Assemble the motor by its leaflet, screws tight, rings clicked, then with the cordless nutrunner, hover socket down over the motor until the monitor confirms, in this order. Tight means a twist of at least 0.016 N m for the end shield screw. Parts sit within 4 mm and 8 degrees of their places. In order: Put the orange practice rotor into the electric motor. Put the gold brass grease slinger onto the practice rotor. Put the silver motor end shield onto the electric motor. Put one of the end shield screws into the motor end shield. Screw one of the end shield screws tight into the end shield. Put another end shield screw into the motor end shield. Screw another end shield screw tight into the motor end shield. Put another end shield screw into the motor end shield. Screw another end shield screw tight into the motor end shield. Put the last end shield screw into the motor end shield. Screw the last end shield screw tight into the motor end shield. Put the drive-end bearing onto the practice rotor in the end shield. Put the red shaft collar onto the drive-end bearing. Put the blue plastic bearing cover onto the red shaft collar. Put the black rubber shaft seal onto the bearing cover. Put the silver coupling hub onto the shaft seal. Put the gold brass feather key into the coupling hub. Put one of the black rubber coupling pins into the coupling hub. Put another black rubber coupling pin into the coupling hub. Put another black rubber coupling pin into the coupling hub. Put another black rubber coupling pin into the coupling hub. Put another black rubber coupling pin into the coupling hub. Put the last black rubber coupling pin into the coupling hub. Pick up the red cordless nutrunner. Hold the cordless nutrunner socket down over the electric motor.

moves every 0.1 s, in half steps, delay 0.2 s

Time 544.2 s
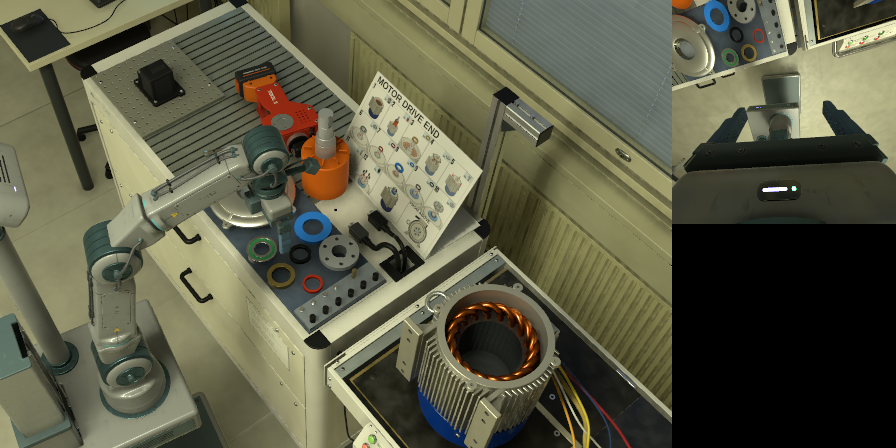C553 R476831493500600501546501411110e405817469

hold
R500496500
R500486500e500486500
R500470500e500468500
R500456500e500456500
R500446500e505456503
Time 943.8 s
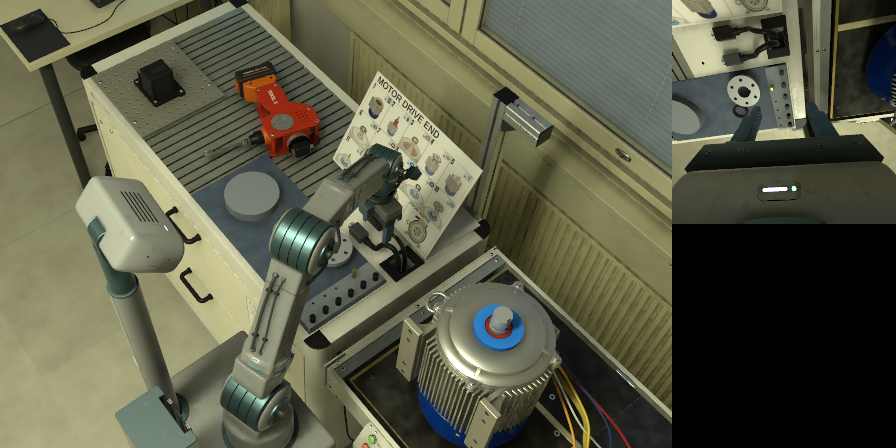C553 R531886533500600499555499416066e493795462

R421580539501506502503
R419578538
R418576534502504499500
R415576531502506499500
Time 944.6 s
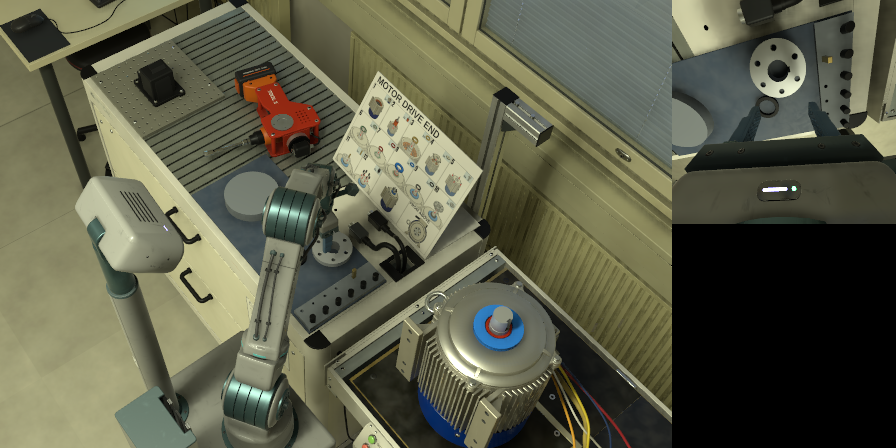C553 R497919548500600500548500412069e487805482

R469546508
R490528503
R498514501
hold
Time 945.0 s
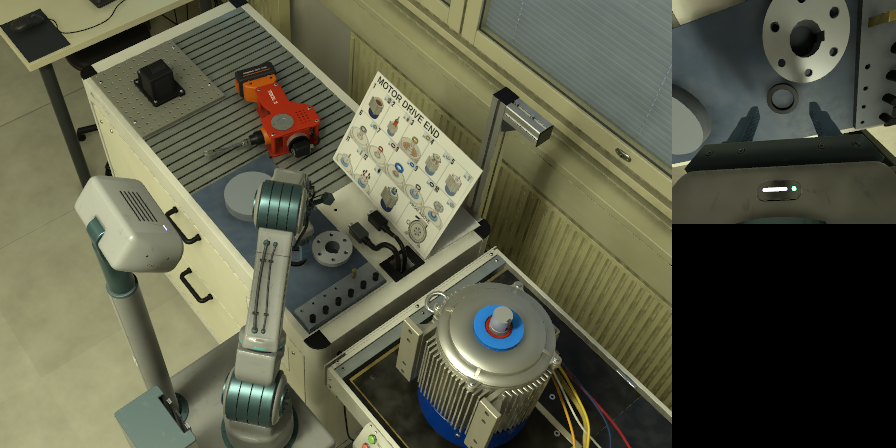C553 R485933552501600499547499412072e482811491

hold
R500500500
hold
hold
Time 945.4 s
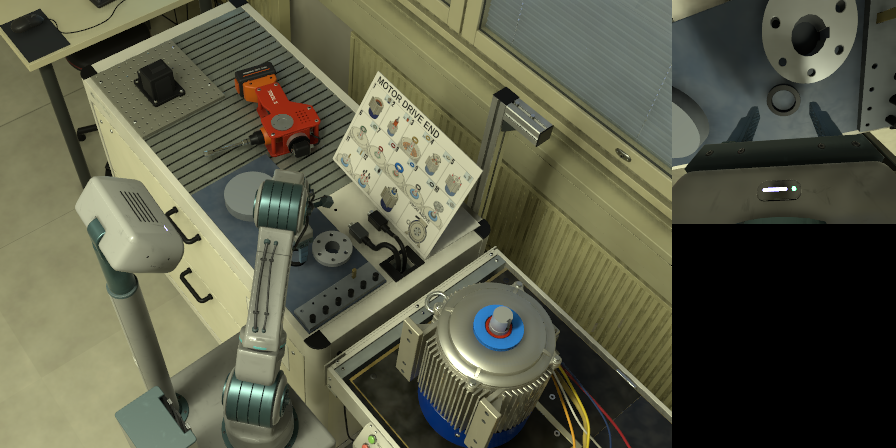C553 R485934552500600500547500411072e482812492

hold
R499514498
R498528499
R498536501
R500534500
R499528498
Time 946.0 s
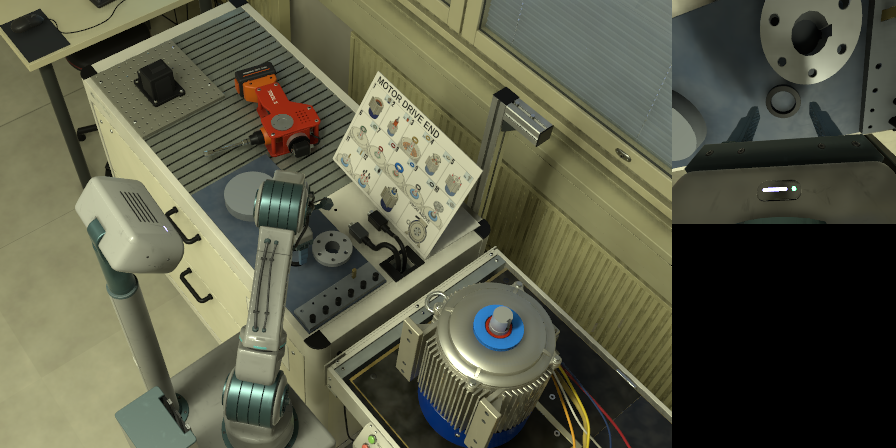C553 R484937552500600500547500411072e482814494

R500518500
R500510500
R500504500502502499482
hold
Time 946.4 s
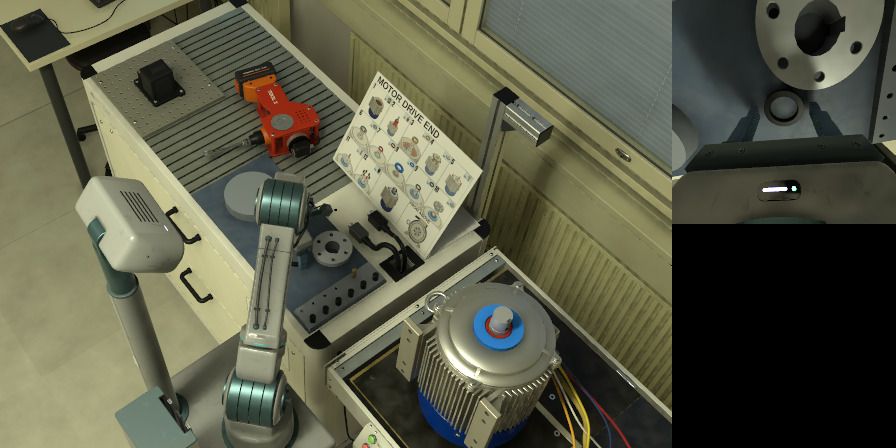C553 R484943552500600500547500411072e482817497

R500500500
hold
hold
hold
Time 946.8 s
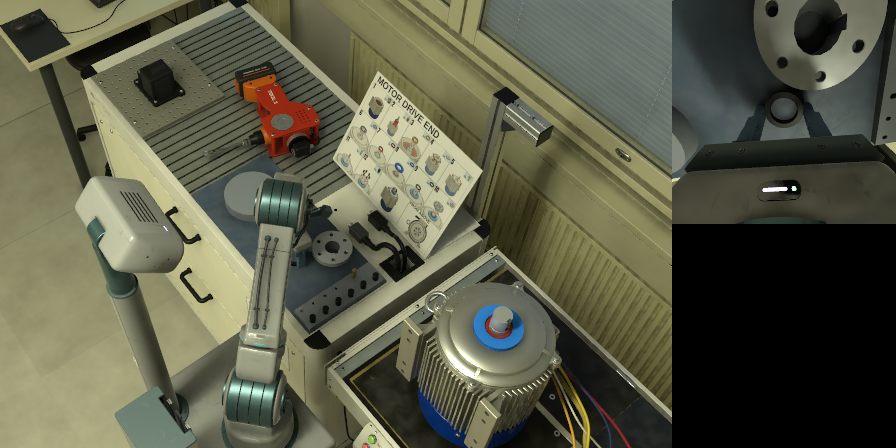C553 R484944552501600500546500411054e482817497

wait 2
R502486499e510494491
R502468499e509484481
R504448499e504474474
R508438498e502468468
R529432499e511468464
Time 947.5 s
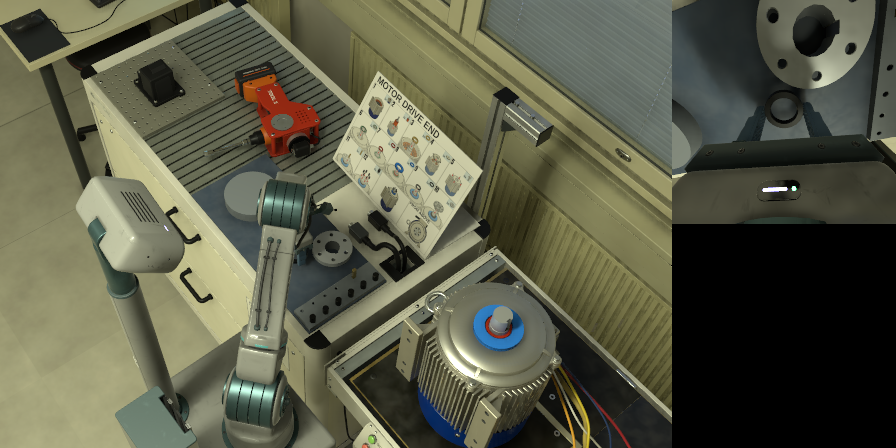C553 R485940552501600500546500411054e483816495

R553430496e521470461
R577428492e529472459
R588430489
R595432485
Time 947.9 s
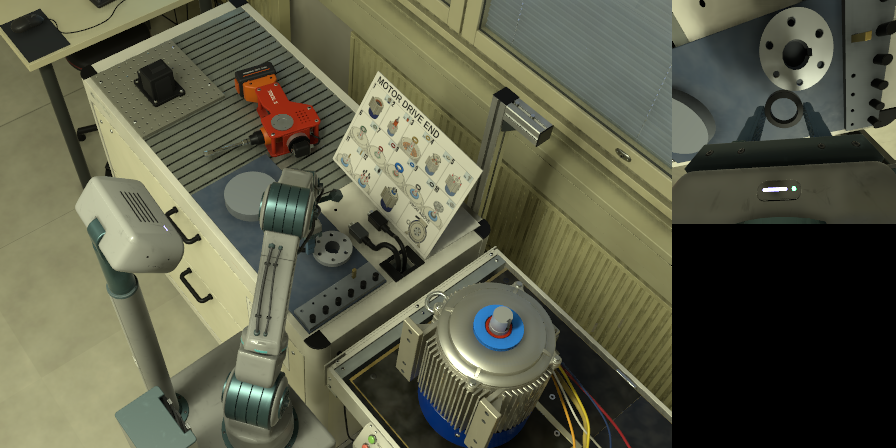C553 R492925552500600501546500411054e485809488

R594432481
R593430478
R591430476498500501500
R590428472
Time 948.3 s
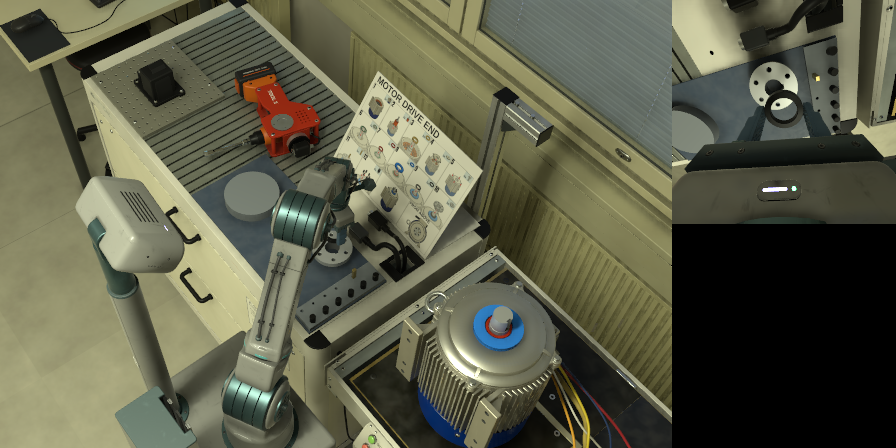C553 R511911548500600501546501411054e492804479

R587428469
R586426465
R583426462
R582426458
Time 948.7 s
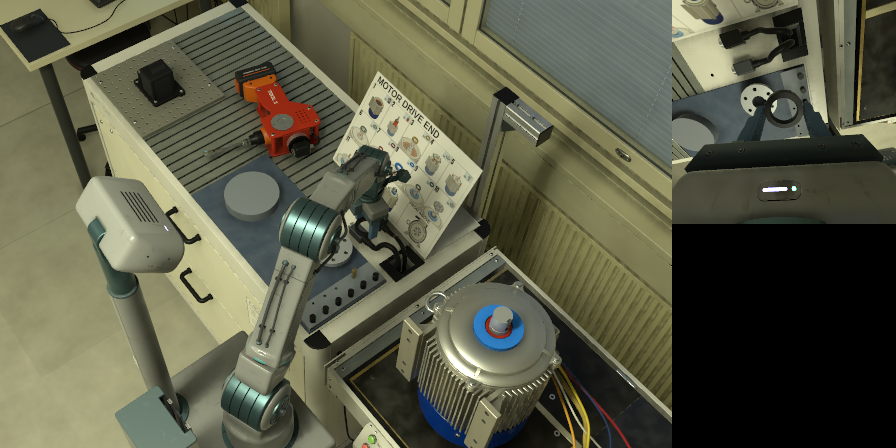C553 R530896542500600500546500411054e496801471

R579426454
R576424451
R573424446
R570424442
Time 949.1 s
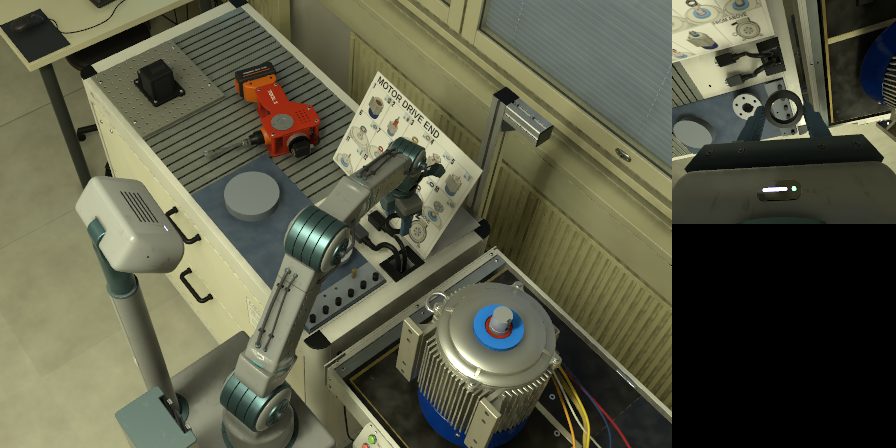C553 R546880533500600500546500411054e499798464

R569426439
R565428433
R564432427
R560436422
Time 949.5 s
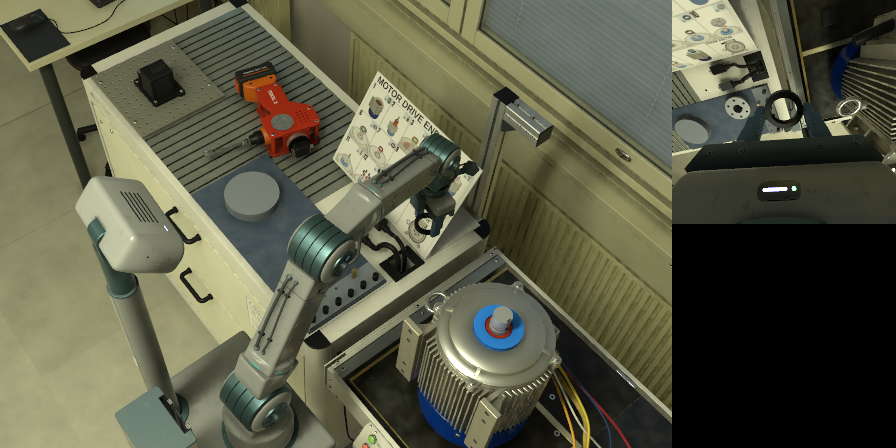C553 R561865521500600500546500411054e501796458

R557440417
R553446412
R552450406
R546456401
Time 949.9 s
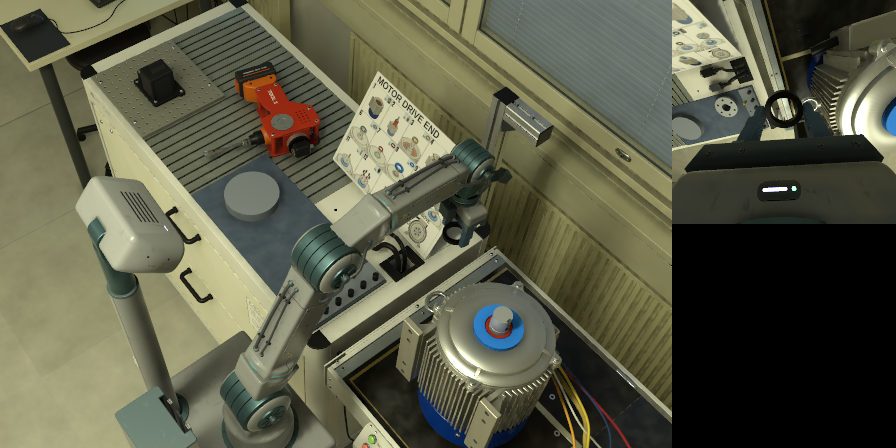C553 R573852505500600501546500411054e503795452

R543460398
R536466393
R533474390
R528484387
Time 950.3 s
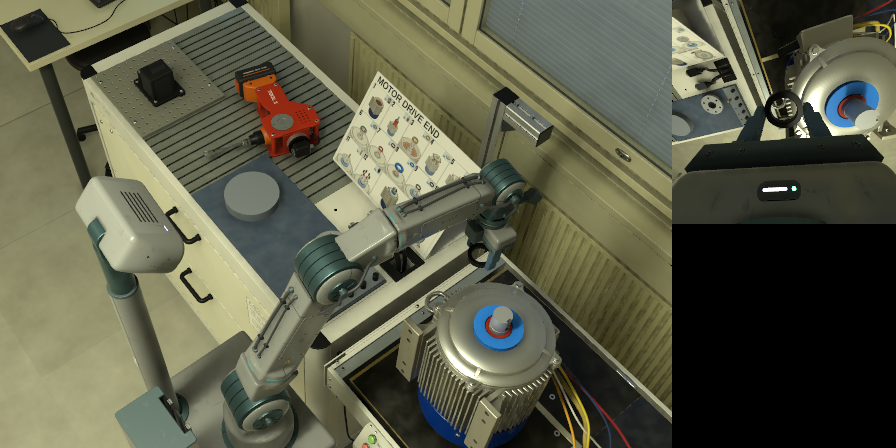C553 R582843484500600501546500411054e505794445

R524490388
R517494409
R510496435
R505500464
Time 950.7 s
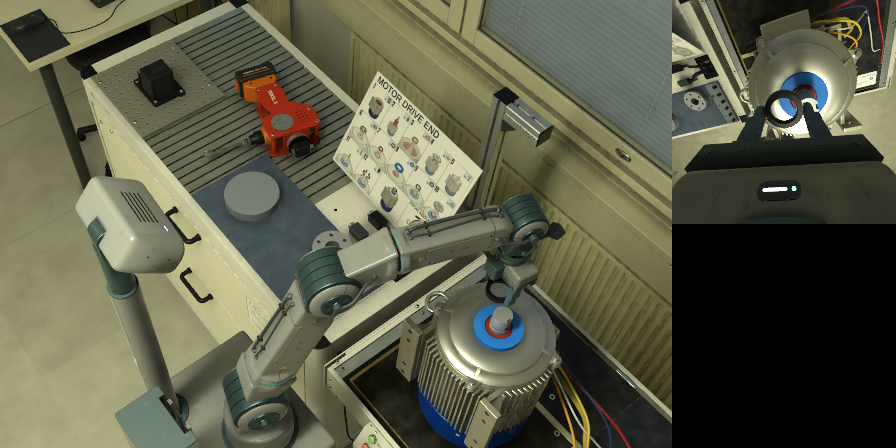C553 R588839461500600501546501411054e504793439

R503500479
R501500489
R501500496
hold
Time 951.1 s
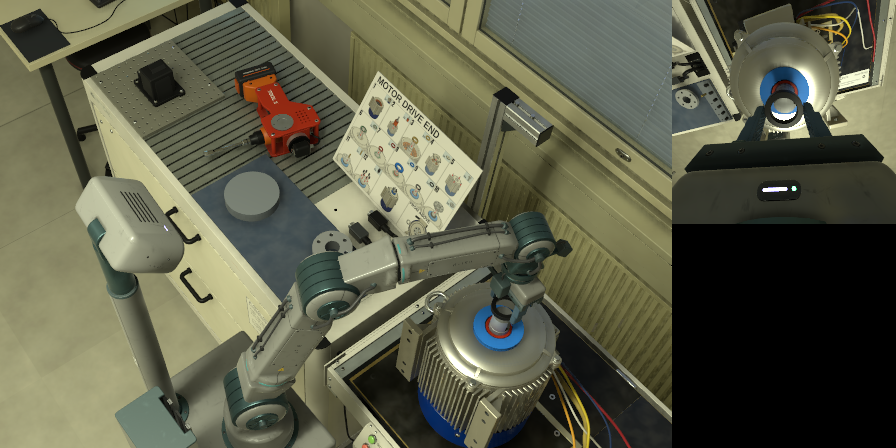C553 R589839454500600501546500411054e504792436

R500500500
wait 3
R500508500
R500516500
R500524500
R500526500
